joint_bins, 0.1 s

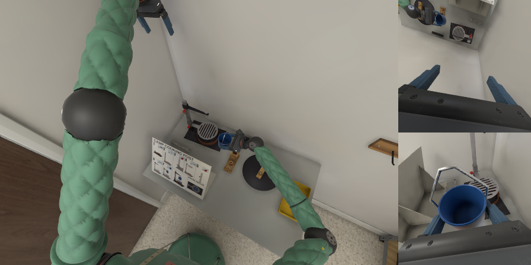R joints 44 43 -52 99 99 -50 133, 809 -98 203, 18 85 -50, 98 -21 -1, 82. L joints 141 -16 146 55 41 89 153, 950 211 812, 15 -12 -98, 19 98 -9, 110. Torso joints 783. Base. Camera 292 -180 1222, 46 22 -86, 25 -96 -11

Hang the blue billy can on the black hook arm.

134 120 127 118 127 124 126 166 128 128 128 128 128 128 128 255 128 128 128 128
